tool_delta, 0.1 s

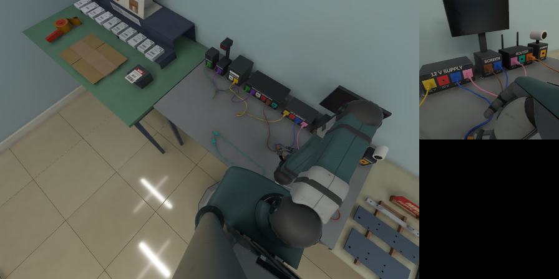R 418 854 279, -10 68 72, 99 0 13, 11, tips 15 29 124, 15 66 125, 7 43 73. Base. Head 31 69. Camera 903, 0 93 36, 100 0 0

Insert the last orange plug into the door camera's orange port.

R505494510504497497498t500502500i500499500m500500501 B500500500
